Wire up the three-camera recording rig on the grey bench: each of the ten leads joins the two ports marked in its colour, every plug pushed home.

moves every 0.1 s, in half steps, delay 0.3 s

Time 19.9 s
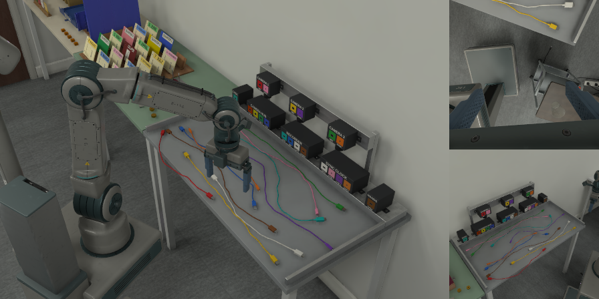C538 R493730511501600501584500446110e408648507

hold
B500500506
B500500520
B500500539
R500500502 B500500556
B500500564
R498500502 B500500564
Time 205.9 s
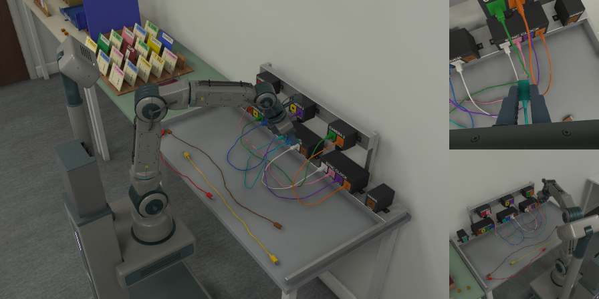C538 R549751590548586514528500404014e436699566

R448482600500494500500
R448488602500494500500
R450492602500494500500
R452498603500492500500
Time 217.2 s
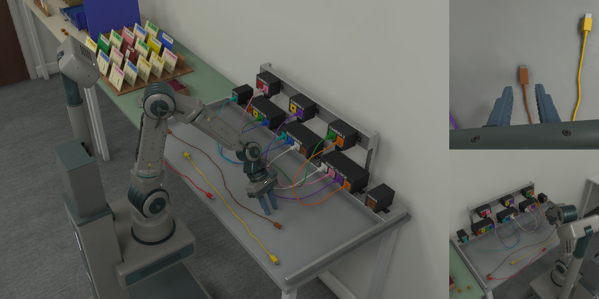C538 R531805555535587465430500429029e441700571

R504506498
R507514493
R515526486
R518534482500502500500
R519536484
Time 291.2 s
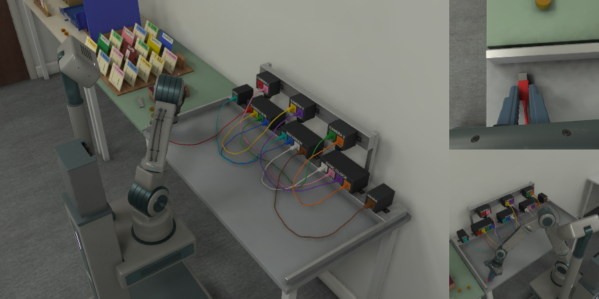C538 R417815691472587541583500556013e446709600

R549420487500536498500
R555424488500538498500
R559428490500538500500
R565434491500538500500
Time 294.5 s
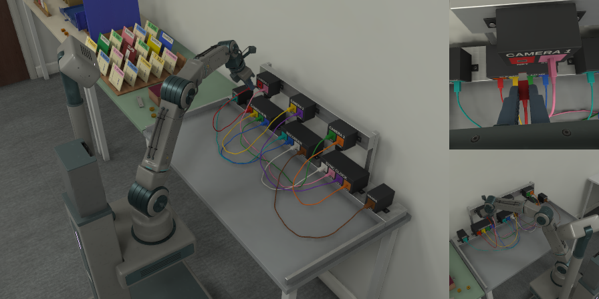C538 R517763695541587526555499417013e453712602

R511500509
R511502509
R513500509
R515500509
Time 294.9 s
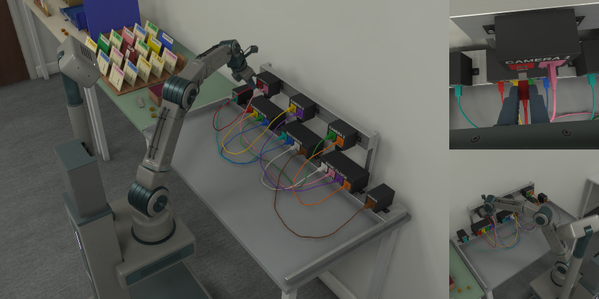C538 R519763697541587527554501416013e454713603

R515500509
R515502509
R511502507
R509502507502500498500
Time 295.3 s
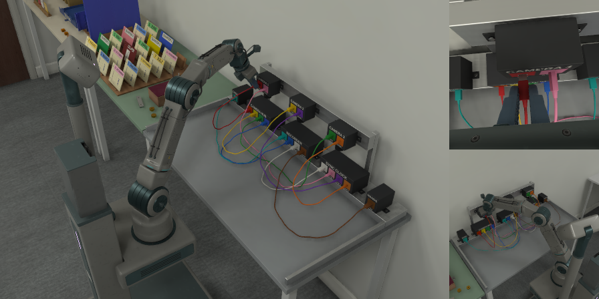C538 R522763698541587527554501416013e456714605

hold
hold
R515504511
R521506514
R521506514
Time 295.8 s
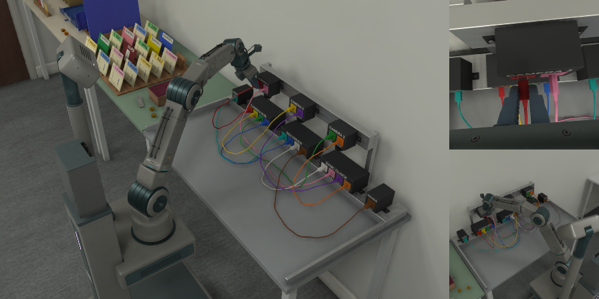C538 R522763699541588526554500416013e457716607

R515506509
R507504505
R500502500
R500500498
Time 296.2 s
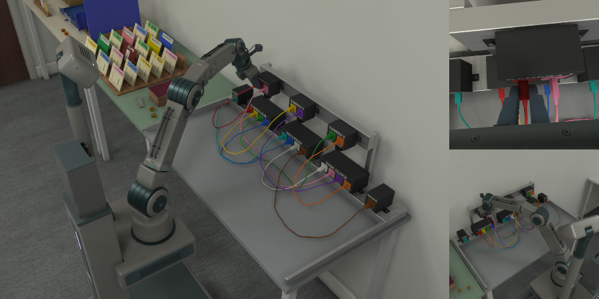C538 R523763699540588526554500416013e458717608

R500500498
hold
hold
R500500500500502500510
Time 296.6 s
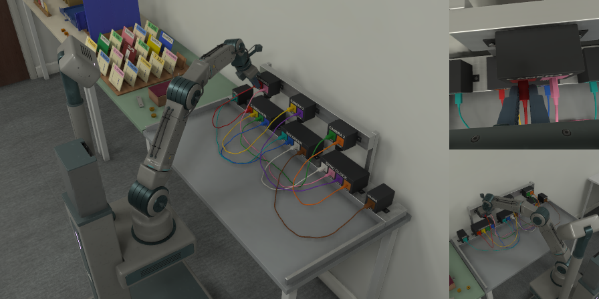C538 R523763699541587527554501416013e457715606

hold
hold
hold
R498496498
R496490496
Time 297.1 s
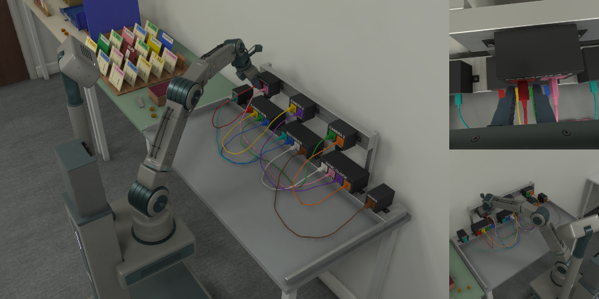C538 R523763699541587527553501415023e457716606

R489480493
R483466490
R478456476500500500518
R476452460
R476456438
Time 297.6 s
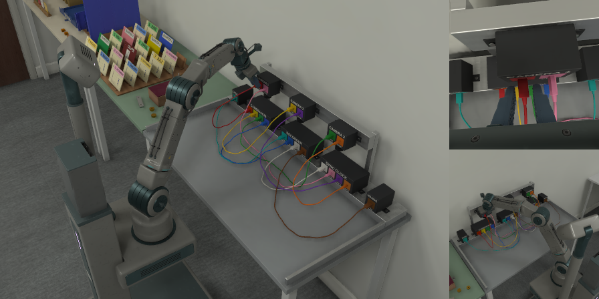C538 R523762699542587527553501415023e456715606

R476466418
R478476404
R482482397
R485484395
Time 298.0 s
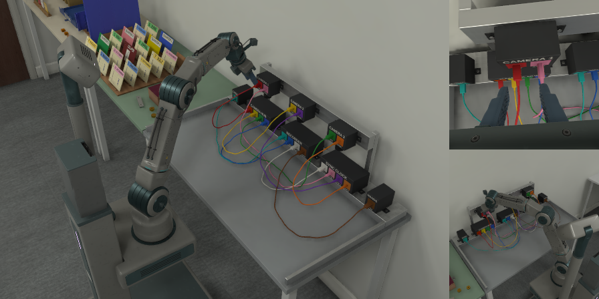C538 R517752691542587527553501415041e451709598

R485484395
R486482397
R486478399
R488468403500500502500
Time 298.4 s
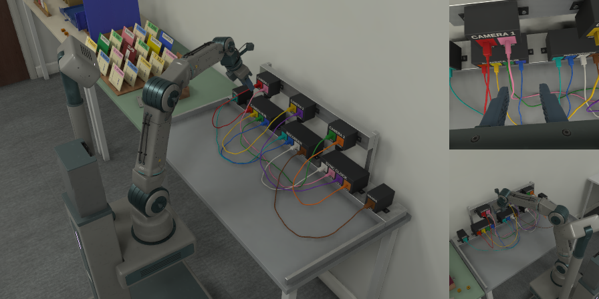C538 R514748673542587527553501415041e440702582

R491458410
R493450426
R495446446
R499452466
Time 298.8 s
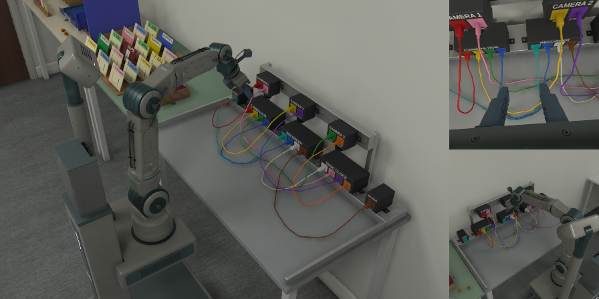C538 R511743649542587527553501415041e427698568

R500466484
R500480496
R500492500
hold
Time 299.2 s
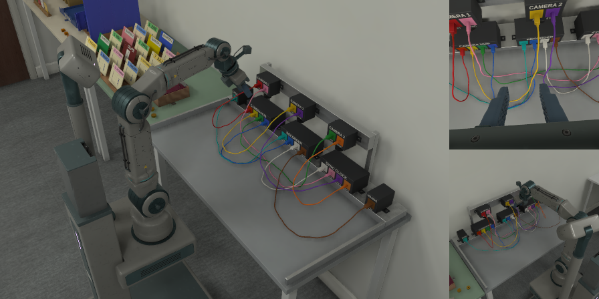C538 R509733637542587527554501416041e422698563

hold
hold
hold
hold
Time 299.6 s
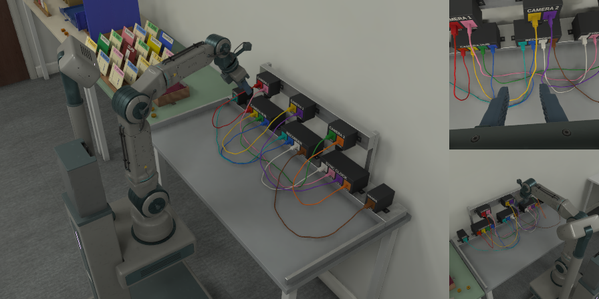C538 R509730636541587527553501415041e422698563

hold
hold
hold
hold
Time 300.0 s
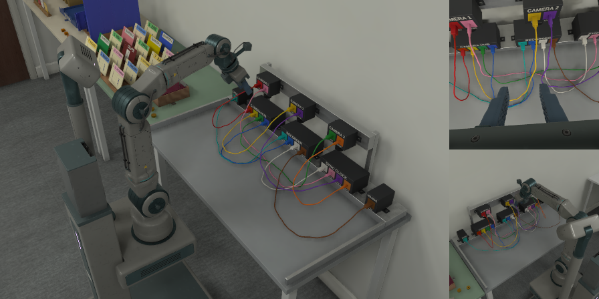C538 R509730636541587527553501415041e422698563

hold
hold
hold
hold
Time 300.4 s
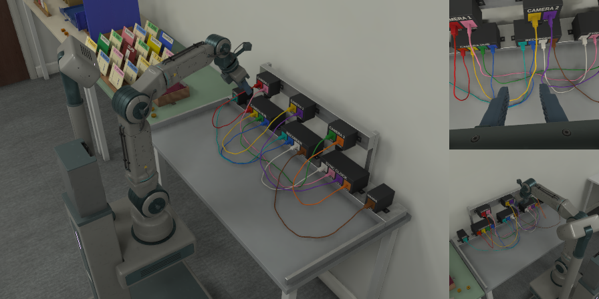C538 R509730636541587527553501415041e422698563

done
